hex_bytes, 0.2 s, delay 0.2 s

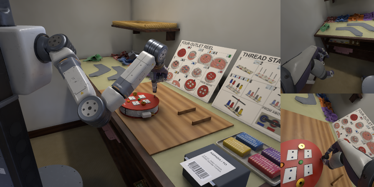R 71 322 823, 1 100 0, 24 -1 97, 5, tips 15 33 124, 16 61 125, 7 44 66, -10 41 58, -21 40 53. L -855 195 1250, 34 93 -16, -39 -2 -92, 27, tips 15 -14 124, 21 -77 125, 6 -34 76, -9 -32 67, -20 -34 61. Base. Camera 1225, 0 39 92, 100 0 0

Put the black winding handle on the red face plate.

800800800800800800FFF80080080080080080080180E7EE8008008007FC80A7E9800800800800800800B84800800800800800800800800800800800800800800800800800800
